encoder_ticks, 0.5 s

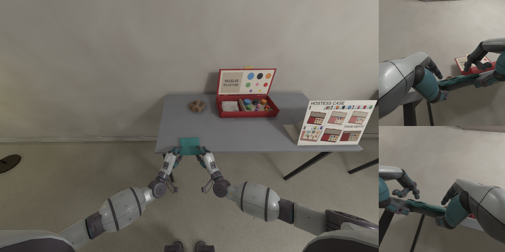R joints 27 42 -73 98 -98 -52 148, 555 -56 3, 77 47 -42, 48 0 88, 26, tips 21 26 153, 22 91 155, 9 55 92. L joints 15 38 -56 98 -107 -42 150, 555 59 1, 78 -46 -43, -49 -2 -87, 26, tips 21 -26 153, 22 -90 155, 9 -55 93. Torso joints 554. Base. Head 0 48. Camera 126 0 733, 67 0 -74, 0 -100 0
2355,2530,1218,3160,930,1453,3735,26,21,26,153,22,91,155,9,55,92,2219,2479,1413,3164,832,1565,3751,26,21,-26,153,22,-90,155,9,-55,93,554,0,0,2048,2048,2593

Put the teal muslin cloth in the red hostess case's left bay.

2351,2538,1222,3177,937,1455,3725,11,21,35,153,23,78,155,9,55,92,2211,2486,1418,3182,841,1569,3738,12,21,-36,153,23,-81,155,8,-55,93,554,0,0,2048,2049,2593
